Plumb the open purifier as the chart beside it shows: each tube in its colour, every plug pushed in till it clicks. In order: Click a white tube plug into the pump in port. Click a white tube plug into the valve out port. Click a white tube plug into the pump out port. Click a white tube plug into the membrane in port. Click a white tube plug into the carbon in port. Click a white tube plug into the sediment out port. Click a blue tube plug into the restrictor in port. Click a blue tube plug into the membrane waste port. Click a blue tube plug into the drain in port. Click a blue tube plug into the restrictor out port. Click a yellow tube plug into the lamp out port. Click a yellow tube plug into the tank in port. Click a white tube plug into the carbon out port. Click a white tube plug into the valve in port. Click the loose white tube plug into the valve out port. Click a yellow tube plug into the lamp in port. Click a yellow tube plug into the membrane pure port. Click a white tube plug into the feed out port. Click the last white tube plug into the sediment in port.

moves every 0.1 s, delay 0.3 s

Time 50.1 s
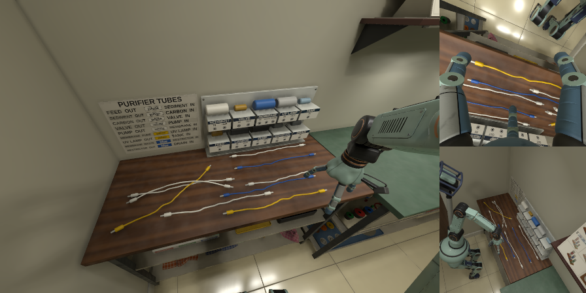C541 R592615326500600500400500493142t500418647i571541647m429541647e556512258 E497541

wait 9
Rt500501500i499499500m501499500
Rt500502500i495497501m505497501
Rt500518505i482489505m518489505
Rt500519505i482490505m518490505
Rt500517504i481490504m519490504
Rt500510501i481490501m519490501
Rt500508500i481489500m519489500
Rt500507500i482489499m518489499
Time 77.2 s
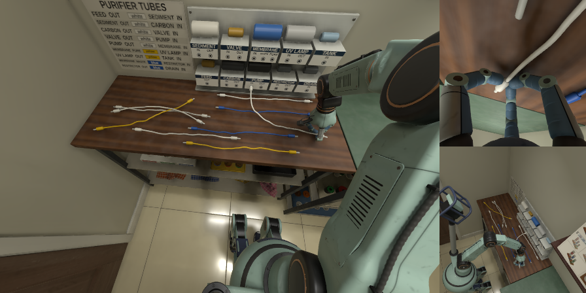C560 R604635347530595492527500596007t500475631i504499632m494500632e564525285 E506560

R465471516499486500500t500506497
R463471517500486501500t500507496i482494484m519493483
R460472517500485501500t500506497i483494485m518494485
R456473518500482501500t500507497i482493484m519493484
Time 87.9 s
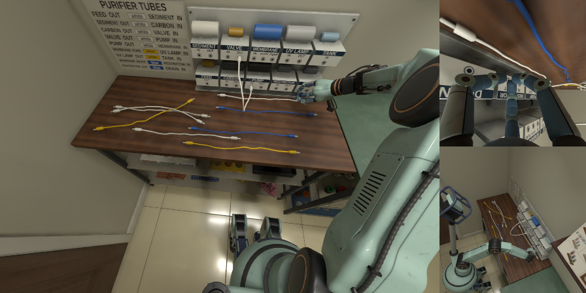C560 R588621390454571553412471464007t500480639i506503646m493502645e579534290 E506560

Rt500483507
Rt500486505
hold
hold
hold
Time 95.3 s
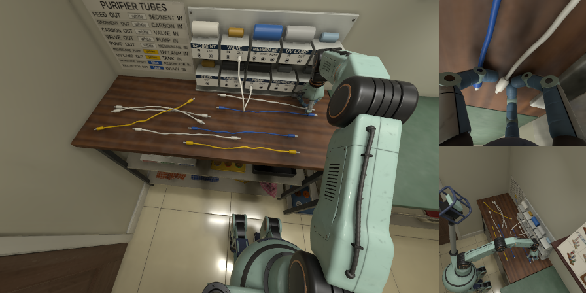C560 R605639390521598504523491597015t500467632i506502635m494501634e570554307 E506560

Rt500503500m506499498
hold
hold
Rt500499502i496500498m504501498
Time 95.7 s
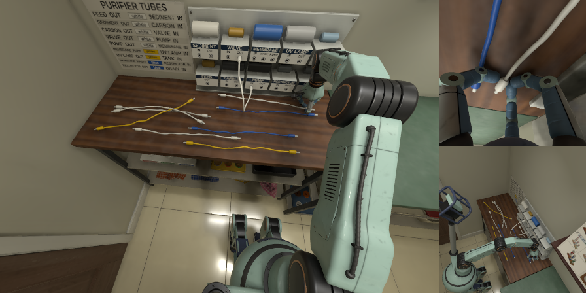C560 R605639390521598505524490597013t500469632i505502635m494501635e570553307 E506560

Rt500504500i487495490m513496491
Rt500511495i480490480m520491481
Rt500517492i475487472m525489473
Rt500515493i475490474m525491475
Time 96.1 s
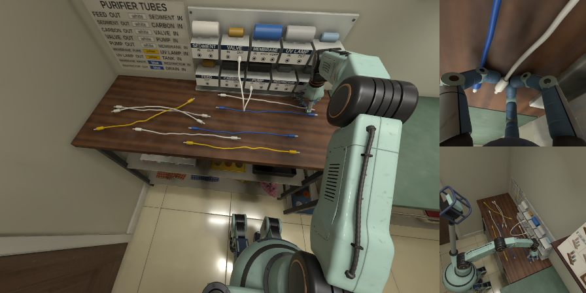C560 R605639390521598505524490597012t500470632i505501635m494500634e570553307 E506560

hold
Ri476491476
R501504501
R499494496501499500500
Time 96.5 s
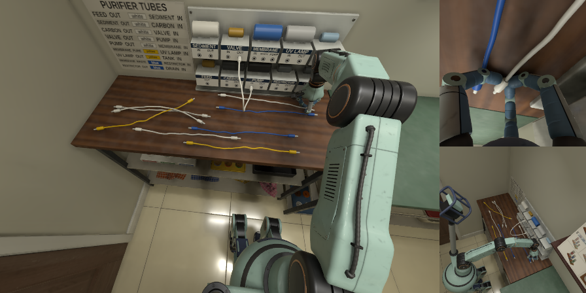C560 R605639390521598504524491597009t500473631i504497633m495497632e570554307 E506560

R496481490501497500500
R491479477501495499500
R487485466501493499500
R484491459500491499500
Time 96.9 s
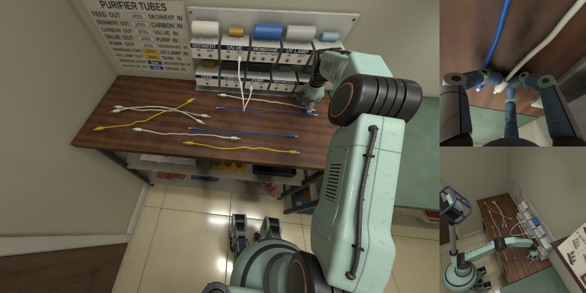C560 R605637388521598504523491597009t500474631i504498633m495498632e570552305 E506560

R483493456500490499500
R480494453499489499500
R476494453499487499500
R465495460499481499500
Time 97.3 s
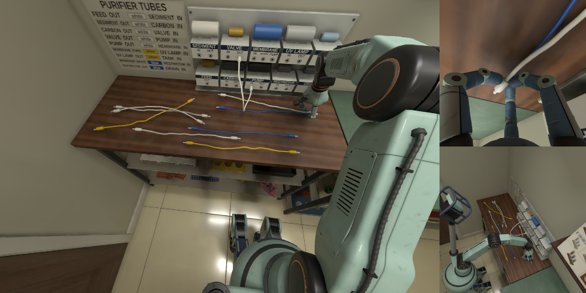C560 R599631373522597508511489599009t500474631i504498633m495498633e566534295 E506560

R454496472499474498500
R447497487498470497500
R443498498498468498500
R443499504499467498500
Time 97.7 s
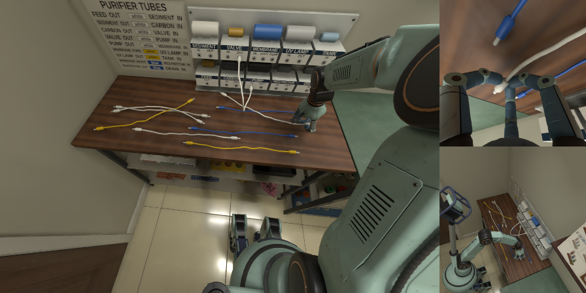C560 R587629355522597514486489598008t500474631i504498633m495498633e559519279 E506560

R445499505499467498500
R451499511499467498500
R461500518500468498500
R470501527500467498500
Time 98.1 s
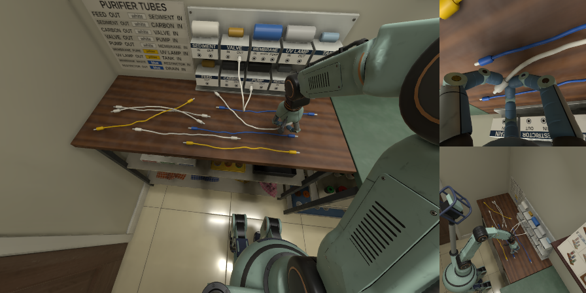C560 R562628354518596523441492581008t500474631i504498633m495498633e552514272 E506560

R477500534500467497500
R484501539500467497500
R489501543500468498500
R495502547500473498500
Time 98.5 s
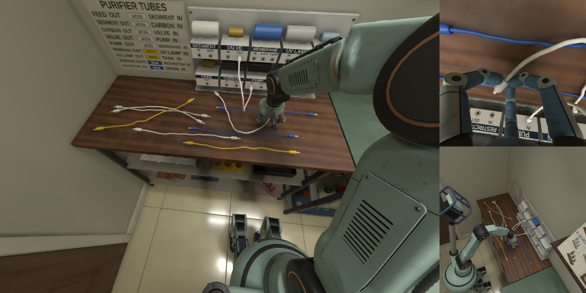C560 R546628363509595529410496544008t500474631i504498633m495498633e548515275 E506560

R500502548500479499500
R502502542501487499500
R503501535501493500500
R503500520
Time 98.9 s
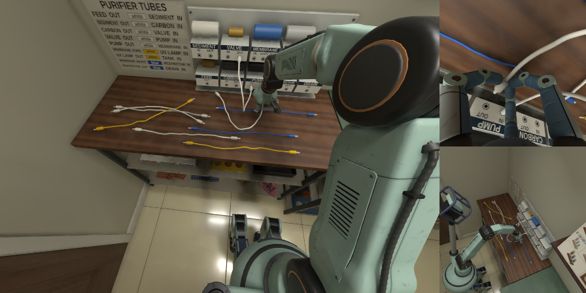C560 R542628382500595530400500502008t500474631i504498633m495498633e548524286 E506560

R502500507
hold
hold
hold
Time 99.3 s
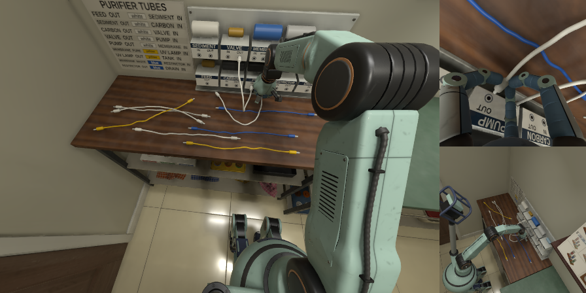C560 R542629394497595530400500493008t500474631i504498633m495498633e548534296 E506560

hold
R499499500
hold
hold
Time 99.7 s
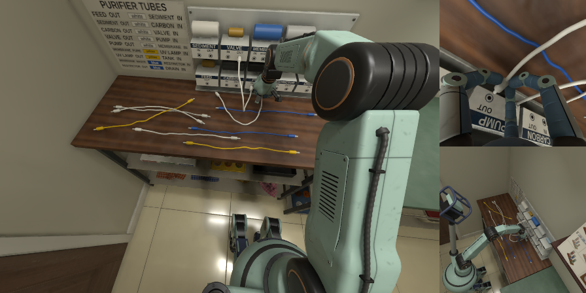C560 R542629394497595530400500493008t500474631i504498633m495498633e549534296 E506560

hold
R500499501
R501498503
R502497504
R502497504499500499500
R502497504
